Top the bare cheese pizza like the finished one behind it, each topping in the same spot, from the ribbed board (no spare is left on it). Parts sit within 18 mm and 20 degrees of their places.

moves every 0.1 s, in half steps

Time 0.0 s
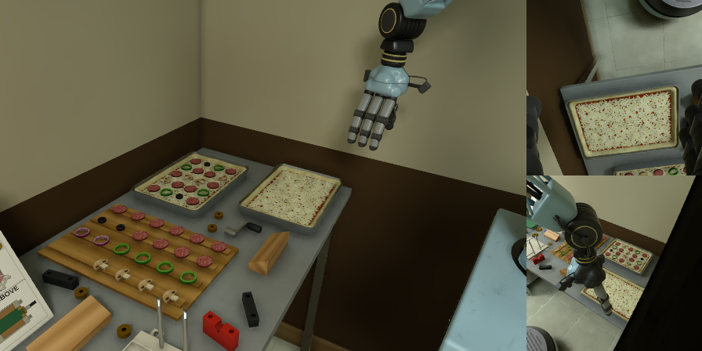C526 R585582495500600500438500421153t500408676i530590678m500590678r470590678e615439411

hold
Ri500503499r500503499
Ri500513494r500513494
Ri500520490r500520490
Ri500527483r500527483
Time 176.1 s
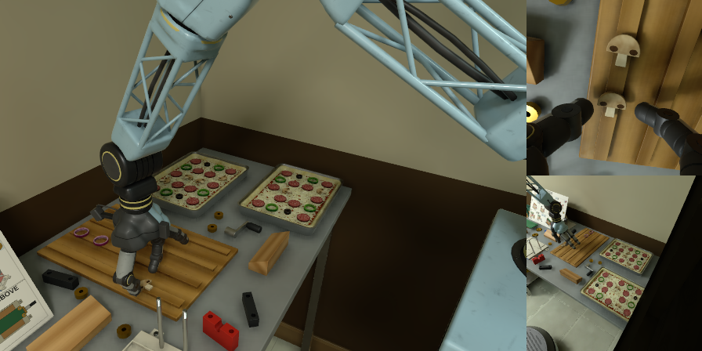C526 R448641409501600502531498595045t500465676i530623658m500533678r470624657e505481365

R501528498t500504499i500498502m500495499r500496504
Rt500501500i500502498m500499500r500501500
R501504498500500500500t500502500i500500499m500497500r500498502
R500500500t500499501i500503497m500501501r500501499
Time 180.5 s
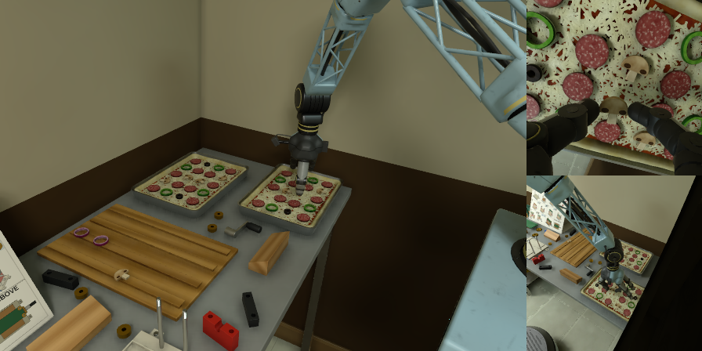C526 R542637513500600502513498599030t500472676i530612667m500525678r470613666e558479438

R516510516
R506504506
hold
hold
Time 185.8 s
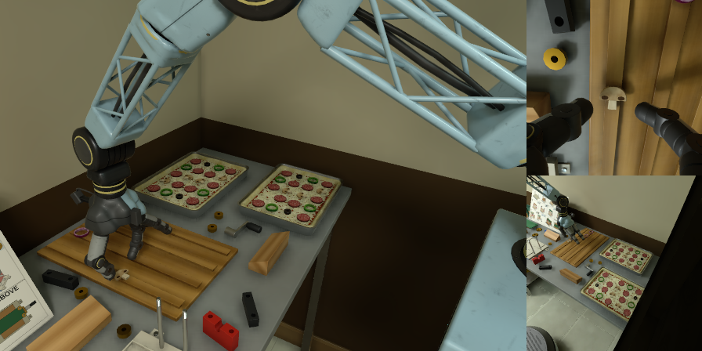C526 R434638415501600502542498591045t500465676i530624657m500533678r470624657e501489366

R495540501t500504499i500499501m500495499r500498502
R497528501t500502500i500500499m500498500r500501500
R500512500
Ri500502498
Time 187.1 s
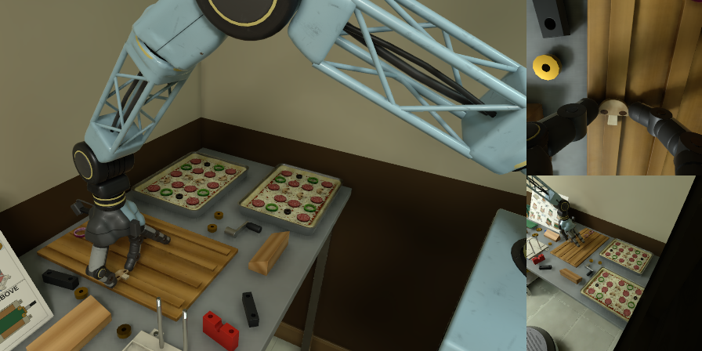C526 R433645415501600502542498591032t500471676i530618663m500525678r470622659e499493367

Rm500496499r500496504
Ri500501499r500493505
Rr500495504
R502498501r500499501
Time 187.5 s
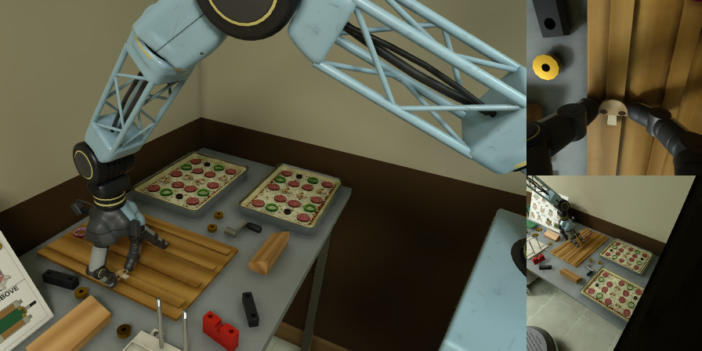C526 R433645415501600502542498591031t500471676i530617664m500524678r470612667e499493367

R502486501i500498502
R504472505
R519462523r500503498
R539462544i500501499m500497500
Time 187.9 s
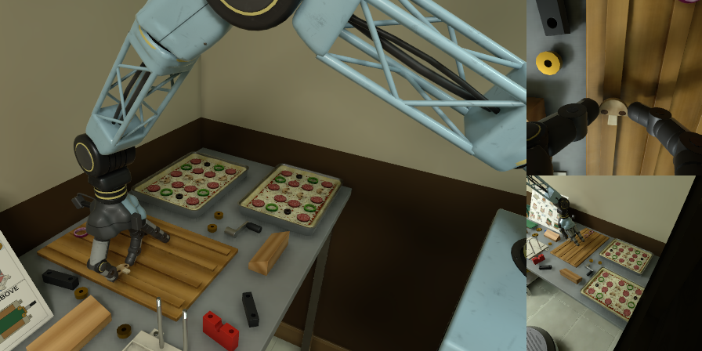C526 R434640417501600502542498591030t500471676i530615665m500525678r470616664e501490367

R559470568i500502498
R568476581500498500500
R574482586i500499501
R574486586500496500500i500496502r500502498
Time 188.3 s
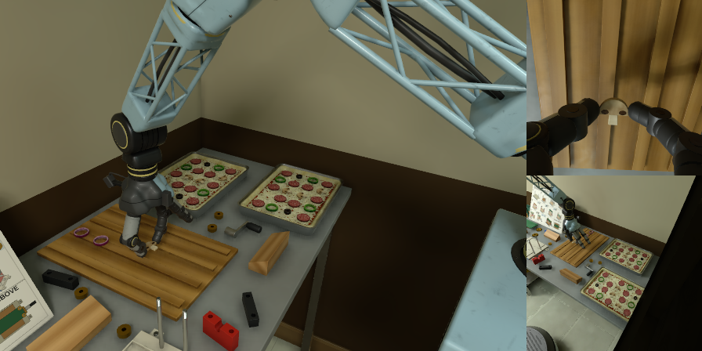C526 R446635430501600502541498591030t500472676i530617664m500525678r470616665e507483377

R576490587i500497502
R576492587501498498500
R576494587501498498500i500499500
R574496586
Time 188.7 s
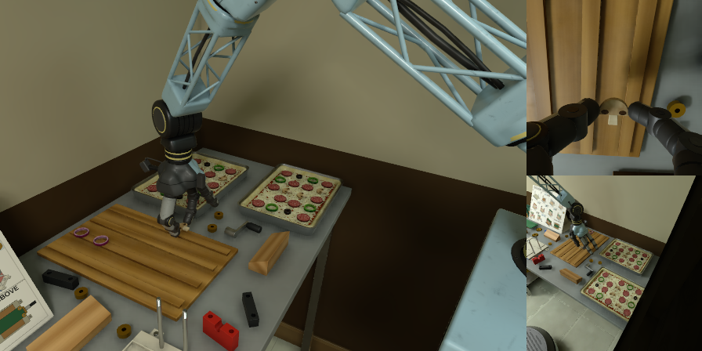C526 R461633448501600502540498592030t500472676i530614666m500525678r470613667e514479389

R576496587500498500500
R576496587501498498500
R576496587501498498500
R574498586
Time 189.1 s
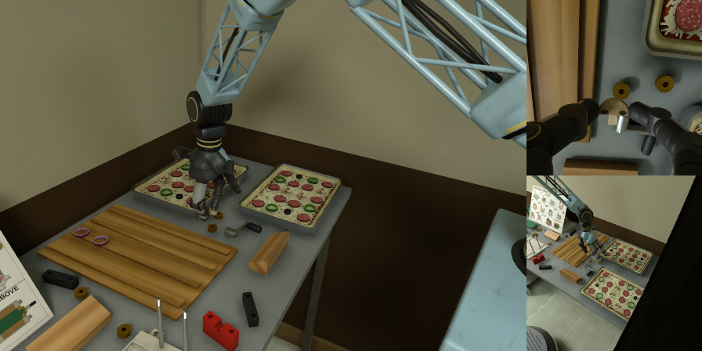C526 R478633468501600502538497593030t500472676i530612666m500525678r470613667e521478401

R576500587500498500500
R576500587
R576502587502496501500
R575502585
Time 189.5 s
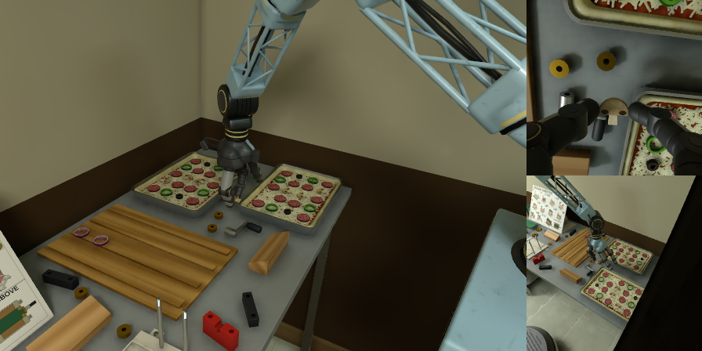C526 R493633486501600502536497593030t500472676i530612666m500525678r470613667e529479414

R577504586
R575506585501498498500
R568508581
R560510571500498500500
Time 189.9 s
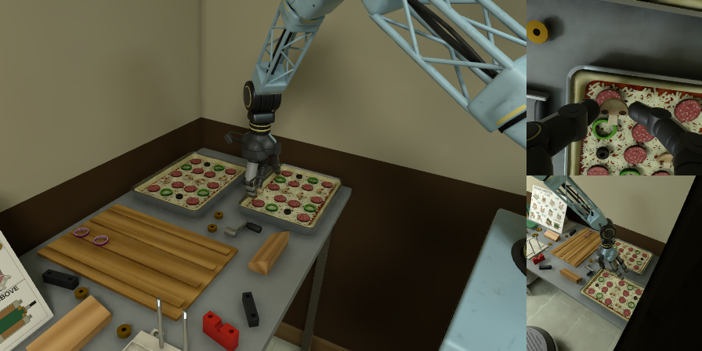C526 R508634503501600503534497594030t500472676i530612666m500525678r470613667e537483425

R547510554
R534514537
R515508518
hold
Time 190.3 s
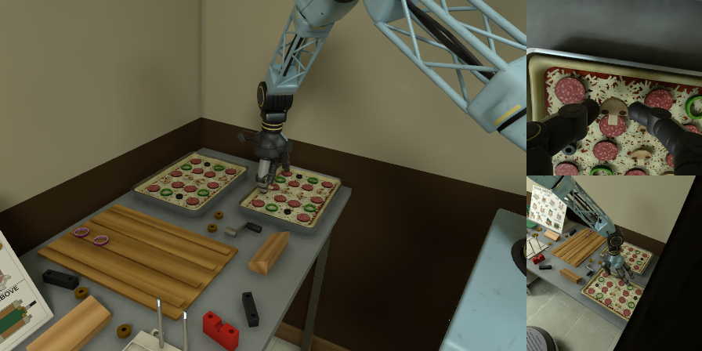C526 R515636512501600502534497594030t500472676i530612666m500525678r470613667e541486432

hold
R501500498
R500502500
R497512501500498500500
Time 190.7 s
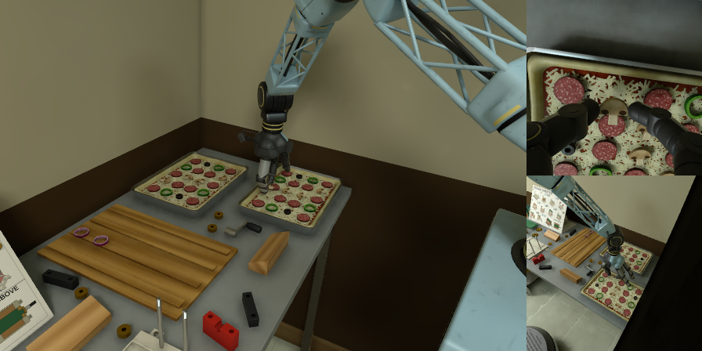C526 R515636512501600503534497594030t500472676i530612666m500525678r470613667e541486432

R494522499t500502499i500501500m500497499r500504497
R494524499t500501500i500501500m500499500r500501499
R497516501t500499500i500499500m500501500r500501500
R500506500i500499500
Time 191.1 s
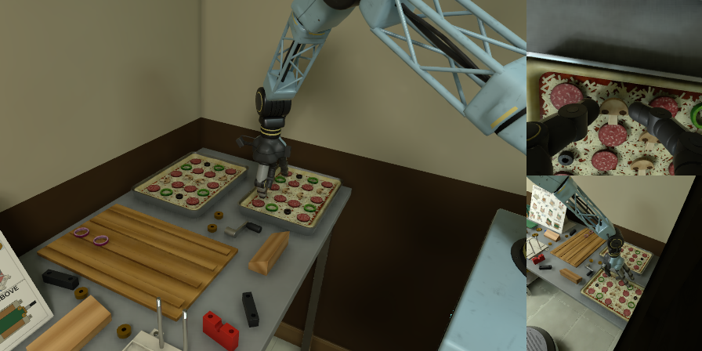C526 R514640511501600503533497594031t500472676i530613666m500526679r470613667e540489433

R500502500t500499500m500501500r500501499
Rt500498500m500501500r500499501
R500500500t500496500m500503500r500497503
Rt500496500m500504500r500498501
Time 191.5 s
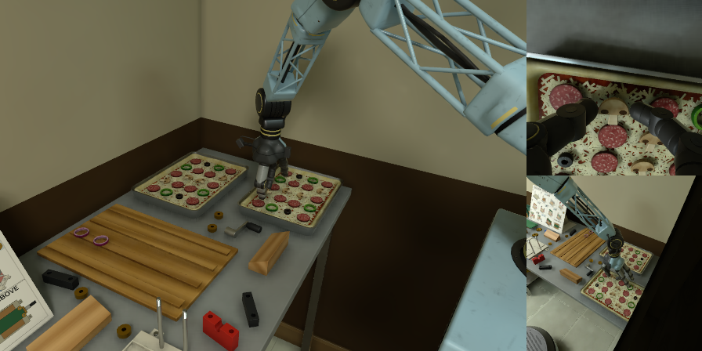C526 R514641512501600503533497594035t500469676i530612666m500528679r470612667e540489433

Ri500504498r500505496
R500498500t500499500i500507495r500510492
R500486500i500508494r500511492
R500470500i500508494r500508494
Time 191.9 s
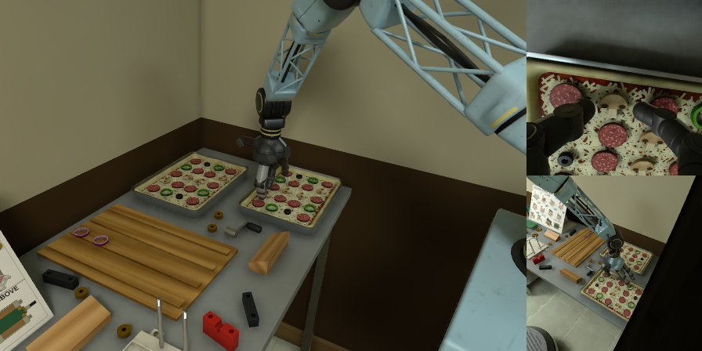C526 R514640512501600503533497594041t500467676i530618662m500531679r470619662e540488433

R502450501t500496500m500504500r500505496
R503436499t500493500m500507500r500502498
R506420501498500499500t500490499i500501499m500510499r500501499
R512412500497500501500t500488499m500511499
